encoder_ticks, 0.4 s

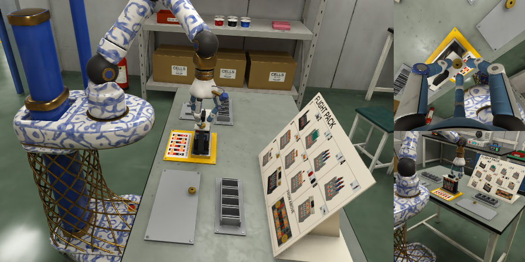R joints -42 36 -79 115 40 63 110, 427 -126 158, 0 0 -100, -97 -25 0, 32, tips 0 -24 146, 21 12 146, -21 12 146. Torso joints 527. Base. Camera 439 -1007 658, -3 85 -53, 100 6 4
1572,2455,1151,3362,2504,2764,3304,32,0,-24,146,21,12,146,-21,12,146,527,0,0,2048

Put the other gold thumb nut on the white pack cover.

1798,2415,1312,3317,2442,2714,2835,33,0,-24,146,21,12,147,-21,12,147,527,0,0,2048
